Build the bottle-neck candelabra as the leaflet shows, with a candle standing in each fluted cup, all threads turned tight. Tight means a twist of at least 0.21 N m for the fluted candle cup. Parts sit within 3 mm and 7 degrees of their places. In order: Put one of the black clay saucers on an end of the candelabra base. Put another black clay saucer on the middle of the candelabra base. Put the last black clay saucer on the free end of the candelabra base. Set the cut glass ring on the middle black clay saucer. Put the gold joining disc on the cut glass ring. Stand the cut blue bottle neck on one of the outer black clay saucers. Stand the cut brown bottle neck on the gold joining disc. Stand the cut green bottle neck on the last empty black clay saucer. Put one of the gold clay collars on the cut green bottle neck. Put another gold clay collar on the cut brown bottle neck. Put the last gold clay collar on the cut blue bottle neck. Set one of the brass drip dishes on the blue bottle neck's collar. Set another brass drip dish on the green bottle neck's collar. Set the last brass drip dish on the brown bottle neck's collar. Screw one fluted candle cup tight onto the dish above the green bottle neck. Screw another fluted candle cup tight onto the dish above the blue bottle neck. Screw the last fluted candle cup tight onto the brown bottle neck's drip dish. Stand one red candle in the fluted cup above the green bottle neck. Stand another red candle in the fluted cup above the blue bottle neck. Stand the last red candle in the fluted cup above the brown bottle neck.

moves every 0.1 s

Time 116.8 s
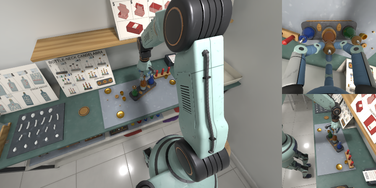C557 R500641380500600500402500478027t500479646i519511646m481511647e525527313 E480557

Rt500496500i503502500m497502500
hold
Ri501500500m497502500
Rt500498500i501500500
R500498500t500496501i503501501m496502500
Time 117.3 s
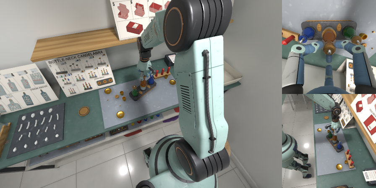C557 R500641380500600500402500478036t500474646i522513646m477513647e525527313 E480557

R500493499
R498487498t500497500i503502501
R492482496i502501500
R485480494
R476484489500501500500
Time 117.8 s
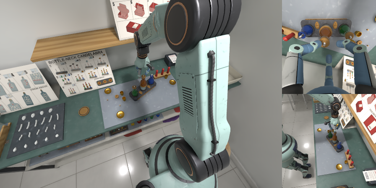C557 R495632378500600500402500479043t500471646i525515647m474515647e525524309 E480557

R467491485500502500500
R460501481500504500500
R456510481500506500500
R458519483499507500500
R459526485499507500500
